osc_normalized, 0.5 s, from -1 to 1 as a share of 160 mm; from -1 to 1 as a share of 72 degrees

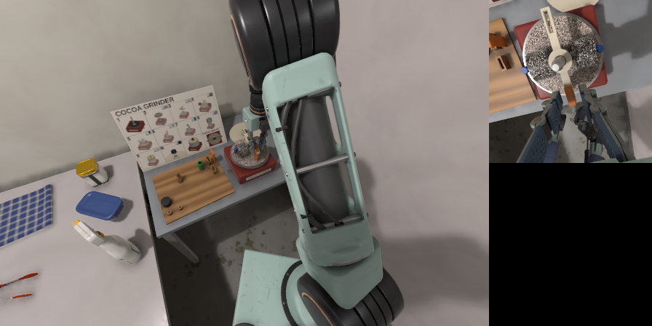R 500 185 188, 1 0 -100, 59 -80 1, 32. Base. Camera -8 147 769, 58 10 -81, 17 -99 0

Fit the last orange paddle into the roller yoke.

[0.009, 0.059, 0.374, 0.001, 0.000, 0.007, 0.54, 0.000, 0.000, 0.000]
